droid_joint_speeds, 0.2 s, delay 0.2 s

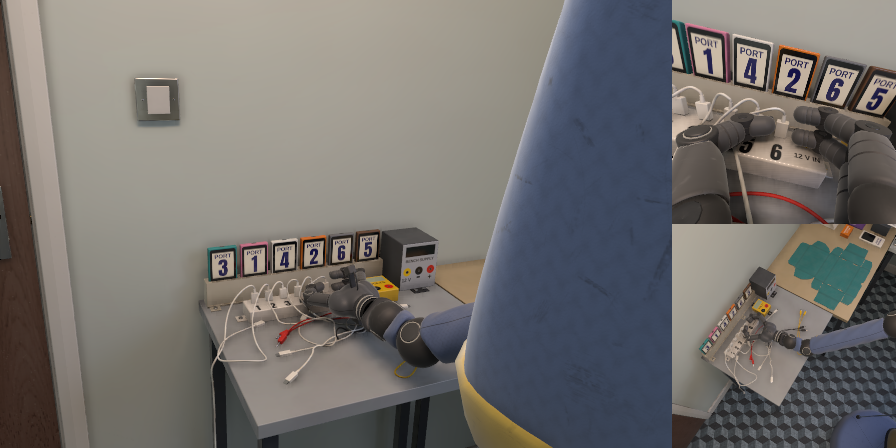R joints 15 32 -40 67 38 -8 127, 930 -500 53, 96 -27 -10, -25 -96 14, 20, tips 0 -22 157, 15 20 160, -15 21 160. Torso joints 936. Base. Camera 47 349 602, 67 -67 -31, -69 -72 4

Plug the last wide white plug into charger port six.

[-0.08, 0.04, 0.00, 0.13, 0.03, -0.05, -0.05, 0.92, 0.000, 0.034, -0.017, 0.000, -0.020, -0.010, 0.000, -0.020, -0.008, 0.000, 0.000, 0.000, 0.00]
